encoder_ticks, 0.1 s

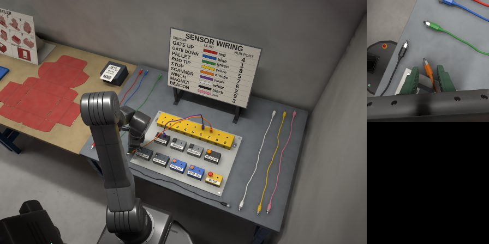R joints -23 37 104 34 46 62, 393 181 880, -18 36 -91, 90 43 0, 35. Torso joints 463. Base. Camera -119 -367 2116, 49 24 -84, 34 -94 -6
1785,2466,3228,2436,2572,2757,35,463,0,0,2048

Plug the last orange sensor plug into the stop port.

1784,2473,3230,2443,2562,2747,35,463,0,0,2048
